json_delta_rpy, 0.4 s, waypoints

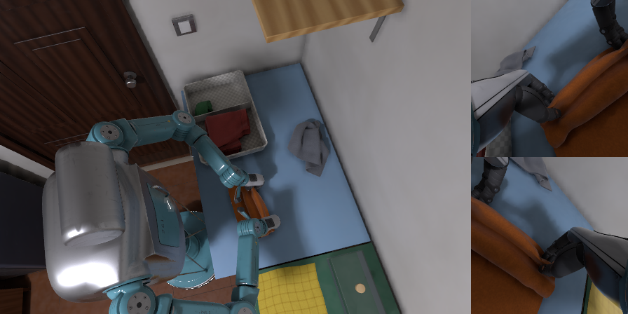R 465 -106 826, -12 0 -99, 99 0 -12, 13, tips 14 30 126, 21 57 127, 4 60 126. L 465 69 824, -12 0 -99, -99 0 12, 13, tips 15 -28 125, 21 -56 126, 4 -56 126. Base. Camera 367 -256 2044, 5 37 -93, 95 -32 -7

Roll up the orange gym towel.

{"right": {"position": {"x": -4.0, "y": -1.0, "z": -2.0}, "rotation": {"roll": -0.2, "pitch": 0.2, "yaw": -0.1}, "grip": 0.01, "thumb": {"thumb_x": 1.1, "thumb_y": 1.7, "thumb_z": -1.4}, "index": {"index_x": -0.2, "index_y": -2.4, "index_z": -1.5}, "middle": {"middle_x": 0.0, "middle_y": -8.3, "middle_z": -0.9}}, "left": {"position": {"x": -3.8, "y": 1.0, "z": -2.1}, "rotation": {"roll": 0.1, "pitch": 0.1, "yaw": 0.0}, "grip": 0.00, "thumb": {"thumb_x": 0.4, "thumb_y": -3.1, "thumb_z": -0.8}, "index": {"index_x": 0.1, "index_y": 4.4, "index_z": -0.9}, "middle": {"middle_x": -0.1, "middle_y": 9.6, "middle_z": -0.4}}, "base": {"forward": 0.1, "left": 0.0, "turn_left": 0.0}}
